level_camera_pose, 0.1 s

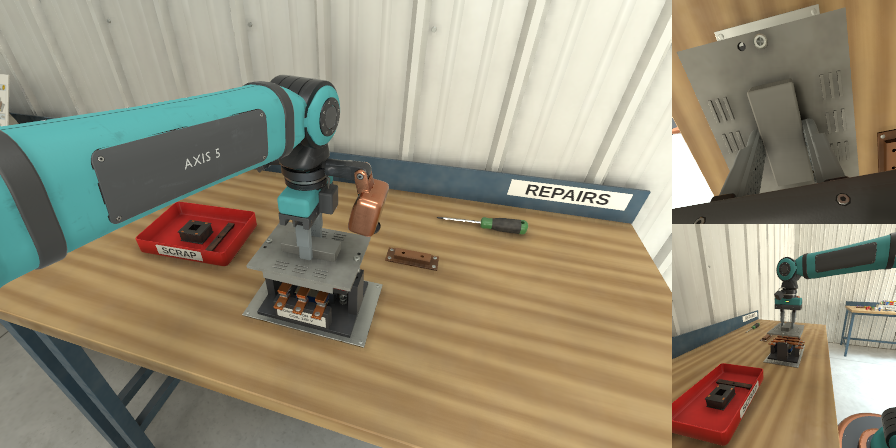R -48 377 459, 0 100 0, 31 0 95, 36. Base. Camera 515, -1 59 81, 100 2 0
R488594365500600500531500595036 B500500500

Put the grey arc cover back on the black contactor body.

R488595365500600500531500595026
